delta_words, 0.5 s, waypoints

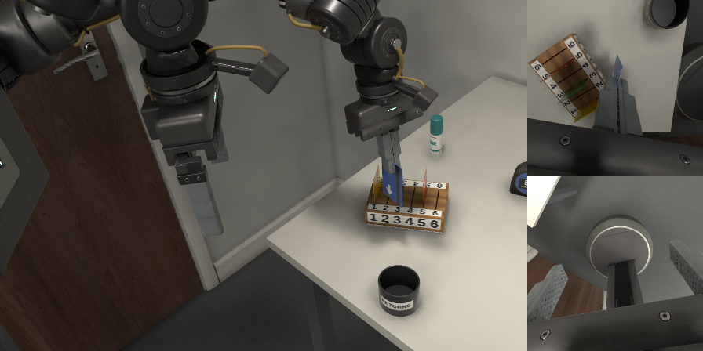R -114 353 443, 0 100 0, 1 0 -100, 110. L 116 559 695, 8 99 -15, -90 0 -43, 0. Camera 743, -11 62 78, 99 17 0

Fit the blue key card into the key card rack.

R right 0 L right 6 away 64 cw 34 open 1
